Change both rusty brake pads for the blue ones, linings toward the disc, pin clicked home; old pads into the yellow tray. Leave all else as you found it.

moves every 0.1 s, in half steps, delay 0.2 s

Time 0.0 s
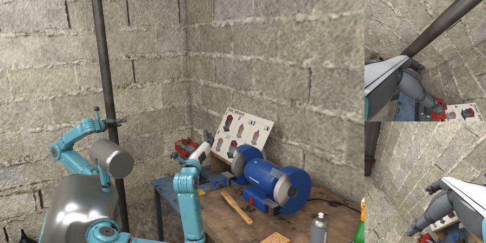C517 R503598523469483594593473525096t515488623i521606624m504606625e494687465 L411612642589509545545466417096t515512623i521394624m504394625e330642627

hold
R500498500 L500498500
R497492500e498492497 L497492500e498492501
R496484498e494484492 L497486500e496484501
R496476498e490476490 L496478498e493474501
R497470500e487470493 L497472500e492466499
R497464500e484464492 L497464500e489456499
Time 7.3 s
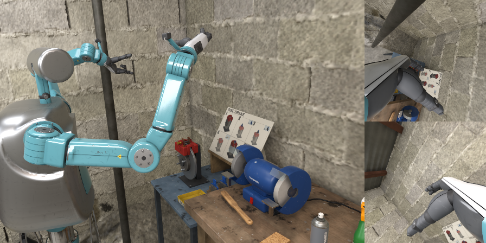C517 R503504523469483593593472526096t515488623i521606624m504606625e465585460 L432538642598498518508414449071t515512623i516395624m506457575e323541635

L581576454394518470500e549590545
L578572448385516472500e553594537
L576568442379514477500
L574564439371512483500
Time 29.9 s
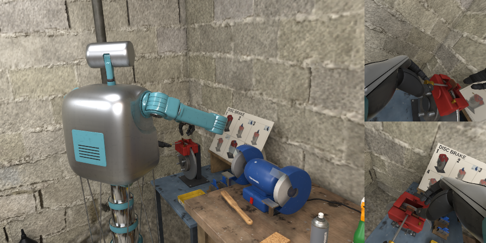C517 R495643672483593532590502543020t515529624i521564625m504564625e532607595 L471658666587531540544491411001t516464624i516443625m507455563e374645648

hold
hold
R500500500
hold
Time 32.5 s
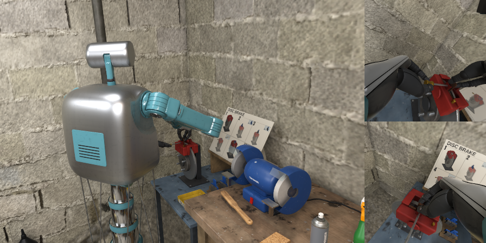C517 R492652677484593534590500544003t515536624i521554626m504554626e529611597 L471658666587531540544491411001t516465624i516443625m507455563e374645648

Rt501512496i499490496m500495498
R499498498
R499484498
R499468498
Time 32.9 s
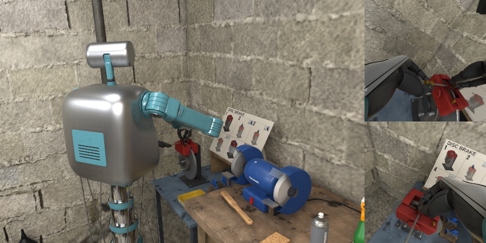C517 R492653677484593534590500544000t515538623i521553625m504554625e529611597 L471658667587531540544491411001t516465624i516443625m507455563e374645648

R499442498
R501426494e512468511
R515430470e524464488
R529448443e535466454
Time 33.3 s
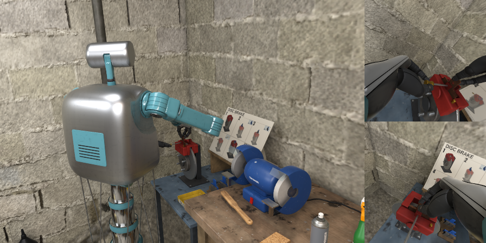C517 R492646676484593534590500544001t515538624i521553625m504554625e529609598 L471658666587531540544491411001t516465624i516443625m507455563e374645648

R547472424500500503500
R558488415497500505500
R568502415493500511500
R570512421493500513500
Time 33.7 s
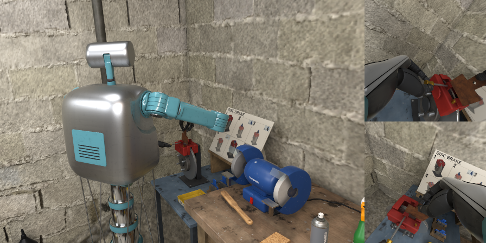C517 R498635666483593534590500544000t515538624i521552625m504553625e536602590 L471658667587531539544491411001t516465624i516443625m507455563e374645648

R553536425492500516500
R528560429491500517500
R501580438491500517500
R485590446492500516500
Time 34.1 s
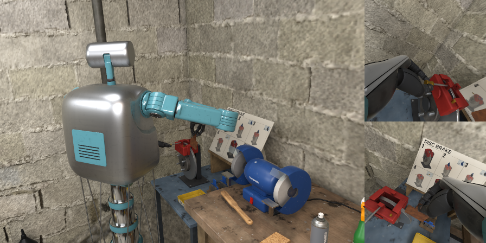C517 R511639649475592529589511544000t515538624i521552625m504553625e542593563 L471658666587531539544491411001t516465624i516443625m507455563e373645648

R478592451494500515500
R477592449493502513500 Lt500486495
R477592449491502515500
R477592449491500515500e494514489
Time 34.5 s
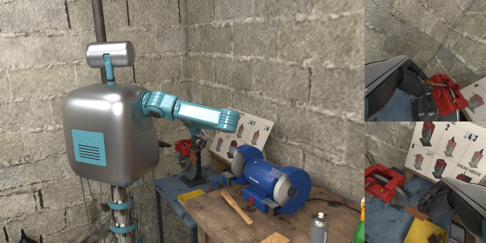C517 R509657637464590524587524543000t515538624i521552625m504553625e540592553 L471658667587531539544491411001t516465624i516443625m507455563e374645648

R476592450494500515500e494516492
R476592450494500515500e491522495
R478594453493500513500e489530499
R482594458494500512500
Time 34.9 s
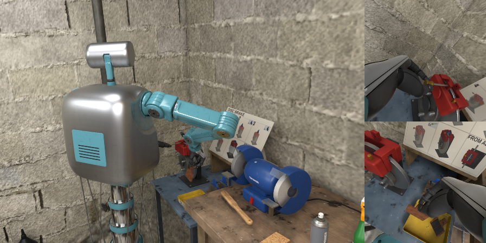C517 R503676626454587520584535541000t515538624i521552625m504553625e538595550 L471658667587531540544491411001t515464624i516443625m507455563e374645648

R489586473496500508500
R496574488
R499556498
R500536500
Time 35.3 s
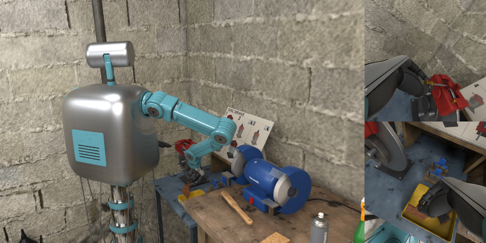C517 R499696618447583516581544539000t515537624i521552625m504553625e536603550 L471658666587531540544491411001t515464624i516443625m507455563e374645648

R500518500
hold
Rm500497499
hold
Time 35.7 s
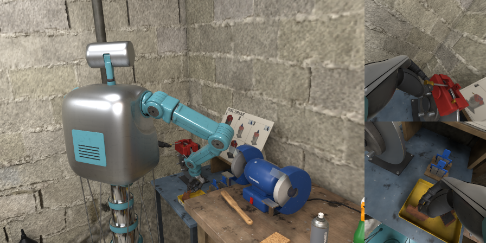C517 R499705617447583516581544539000t515537624i521552625m504553625e534608552 L471658666587531540544491411001t515464624i516443625m507455563e374645648

Rt501510497i499493497m500498499
Rt500503499i500498499m500499499
R504498502t500499500i500501500m500501500
R511494504t500499500i500501500
R516484508t500498500i500501500m500502500
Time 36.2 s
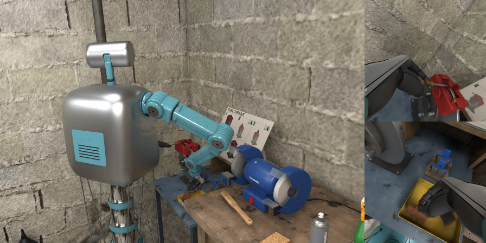C517 R499705617447583516581544539001t515537624i521553625m504553625e534608552 L471658666587531540544491411001t515464624i516443625m507455563e374645648

R513466507t500498500i500502500m500503500 Lt502486496
R512448506t500494500i500507500m500508500
R526440513498500494500t500494500i500509500m500509500
R546442522496498485500t500496500
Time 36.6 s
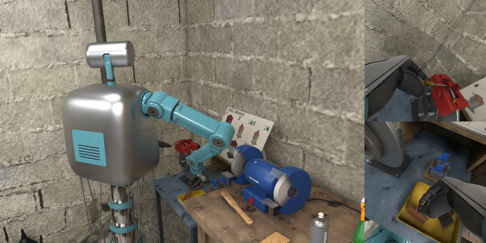C517 R501701619447583516581544539005t515535624i521555625m504555625e535605551 L471658667587531540544491411001t515464624i516443625m507455563e374645648

R566456534494496479500
R579474542493496475500i500502500
R585484545492496473500e509498531
R586484547492496473500
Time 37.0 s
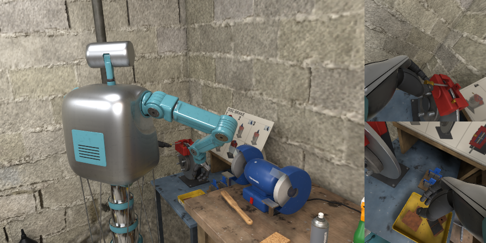C517 R511690623455588513584537539019t515530624i521563625m504564625e538599551 L471658666587531540544491411001t515465624i516443625m507455563e374645648

R586484547492494473500
R586484544493494472500
R585490545492496471500
R581498543491496469500
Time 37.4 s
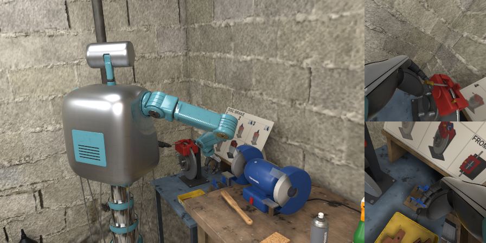C517 R529687632472596506589523540020t515530624i521564625m504564625e539599558 L471658667587531540544491411001t515465624i516443625m507455563e374645648

R557522533492496471500
R533544519494496474500
R513548507497496480500
R503536500497498487500
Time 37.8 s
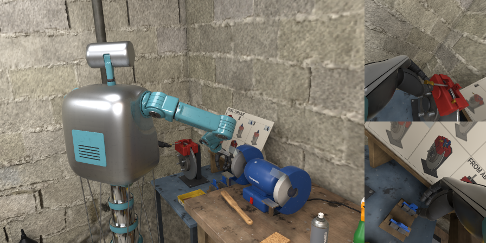C517 R546687641492600500590507542020t515530624i521564625m504564625e538603566 L471658667587531540544491411001t515465624i516443625m507455563e374645648

R498518501
R497506500
hold
hold
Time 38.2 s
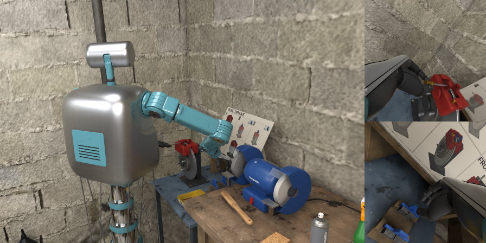C517 R548695642503600497590499544020t515530624i521564625m504564625e536609570 L471658666587531540544491411001t515465624i516443625m507455563e374645648

hold
hold
R501508502e499500506
R501518502e497504512
R501526502502500499500
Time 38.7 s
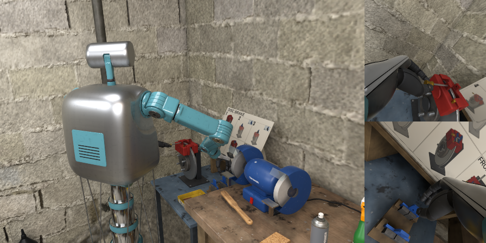C517 R548695642503600497590499544020t515530624i521564625m504564625e536609570 L471658666587531540544491411001t515465624i516443625m507455563e374645648

R500530500502502499500
R499528498
R500520500
R501510502
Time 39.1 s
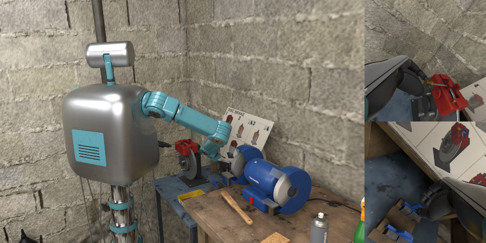C517 R548700642503600498590498543020t515530624i521564625m504564625e535611572 L471658666587531540544491411001t515465624i516443625m507455563e374645648

hold
hold
hold
hold
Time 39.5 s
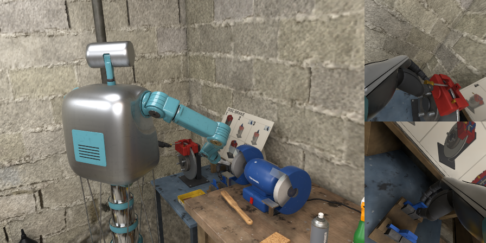C517 R548702642503600498590498543020t515530624i521564625m504564625e534612573 L471658666587531540544491411001t515465624i516443625m507455563e374645648

hold
R499500498
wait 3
Rt500505500i500495500m500496500
hold
Ri500495500m500496500
Rt500504500i500494500m500495500
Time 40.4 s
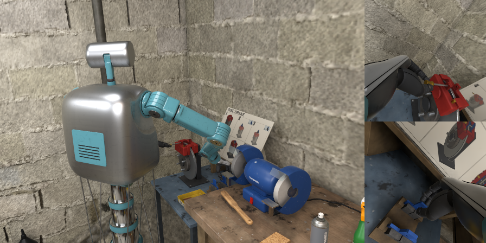C517 R548702642503600498590498543016t515532624i521562626m504563625e534612573 L471658666587531540544491411001t515465624i516443625m507455563e374645648

Rt500503500i500495500
Rt500504500i500494500m500495500
Rt500504500i500494500m500495500
Rt500504500m500495500
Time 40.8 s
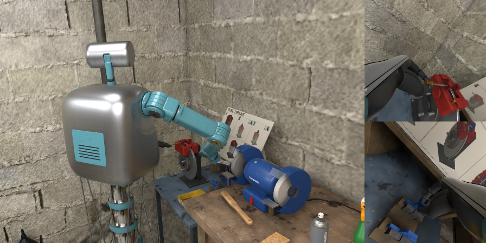C517 R548702642503600498590498543006t515536624i521556626m504557625e534612573 L471658666587531540544491411001t515465624i516443625m507455563e374645648

Rt500499500i500499499m500495500
Rt500505498i499494498m501499499
Rt501511496i499492496m501498498
Rt502517494i499489496m501498498
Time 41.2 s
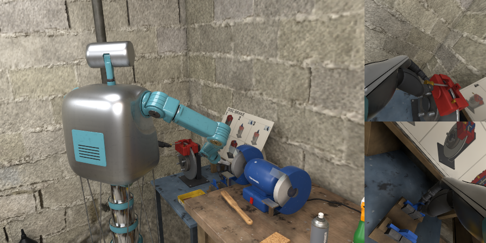C517 R548702642503600498590498543003t515536625i521553626m503553626e534612573 L471658666587531540544491411001t515465624i516443625m507455563e374645648

Ri499490496m500497498
hold
hold
R500486500i499489496
R500468500
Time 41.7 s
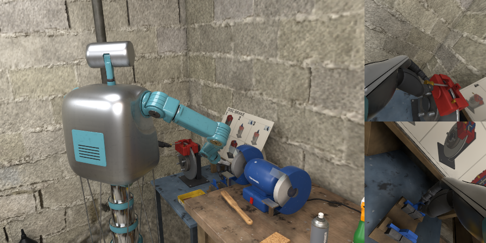C517 R548702642503600498590498543000t515538624i521553626m504554625e534612573 L471658666587531540544491411001t515465624i516443625m507455563e374645648

R503444500
R503424500
R500406500
R500396500
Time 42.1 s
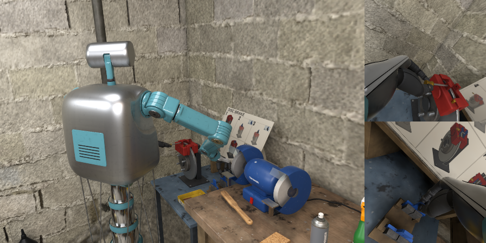C517 R548696642503600498590498543000t515538624i521553626m504554625e535609571 L471658666587531540544491411001t515465624i516443625m507455563e374645648

R500392500e521446481
R500390500
R498392501498500501500
R496392501
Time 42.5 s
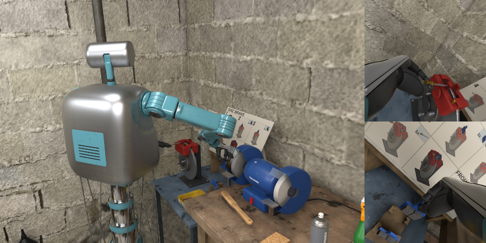C517 R548676642503600498590498543000t515538624i521552626m504554625e540599566 L471658666587531540544491411001t515465624i516443625m507455563e374645648

R481396505
R463402509498500501500
R440416512
R421432517e504496543
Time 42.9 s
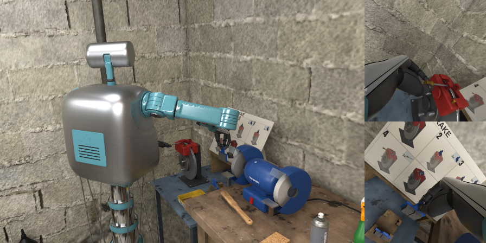C517 R547653642503600498590498543000t515538624i521552626m504554625e542591563 L471658666587531540544491411001t515465624i516443625m507455563e374645648

R408450520498498501500e498506565
R402464525e494516579
R402472535498500501500e487524595
R408478548e479514609
